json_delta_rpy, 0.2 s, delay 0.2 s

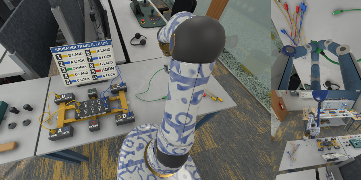R 468 -201 1056, 0 -37 -93, 57 76 -31, 6, tips 0 -7 145, 12 5 146, -12 5 146. Base. Camera 11 134 1584, 56 -13 -81, -23 -97 0

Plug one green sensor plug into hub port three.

{"arm": {"position": {"x": -0.2, "y": 9.6, "z": 45.6}, "rotation": {"roll": 5.1, "pitch": -3.9, "yaw": -4.6}, "grip": 0.00, "thumb": {"thumb_x": 0.0, "thumb_y": -1.8, "thumb_z": 0.3}}}
